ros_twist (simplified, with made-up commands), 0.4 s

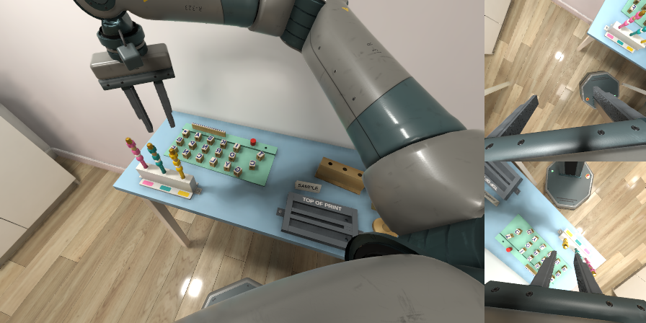R 539 35 315, 0 -1 -100, 1 100 -1, 40. L 424 458 389, 0 0 -100, 0 -100 0, 128. Base. Camera 125 -23 650, 56 -21 -80, -35 -94 0

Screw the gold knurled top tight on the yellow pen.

finished: true
